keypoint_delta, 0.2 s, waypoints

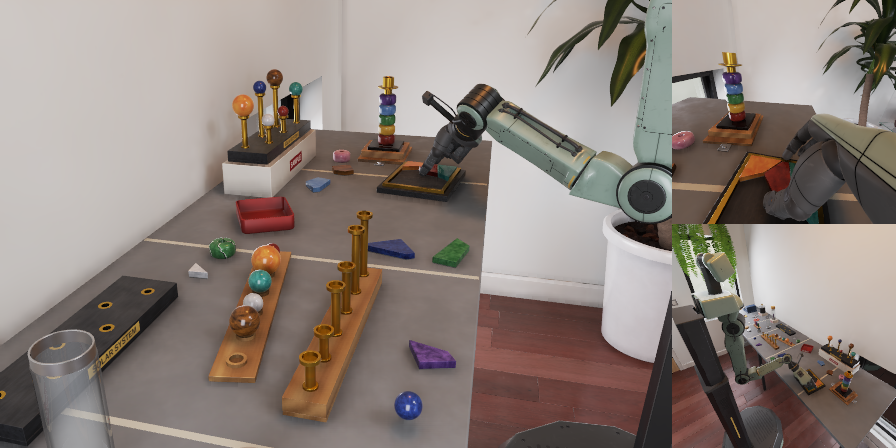R 226 415 1364, -43 84 33, 49 -9 87, 38, tips 21 17 149, 19 94 150, 8 54 76, -13 52 68. Base. Camera 452, 0 38 92, 100 0 0

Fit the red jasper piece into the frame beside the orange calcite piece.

R498500500500501496504500504t500497500i500500500m500499501r500500500 B500500500
